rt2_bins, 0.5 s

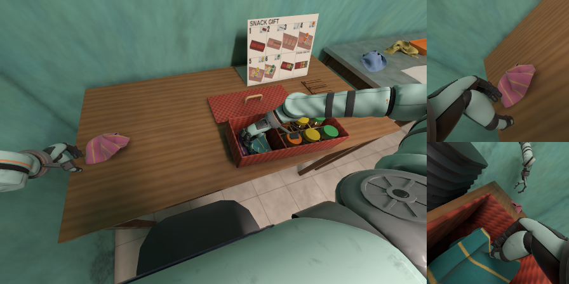R 370 -261 56, 2 13 -99, 13 98 13, 0, tips 9 31 105, 15 41 105, 4 43 106. L 420 317 108, 0 0 -100, -98 -17 0, 40, tips 13 -13 105, 18 -66 106, 4 -65 105. Base. Head -17 52. Camera 133 -22 543, 48 -18 -86, -29 -96 4

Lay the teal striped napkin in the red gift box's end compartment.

0 129 140 116 133 129 126 255 128 128 128 128 128 128 128 128 128 128 128 128 128 128 128 128 128 128 128 128 128 128 128 128 128 128 128 128 128 128
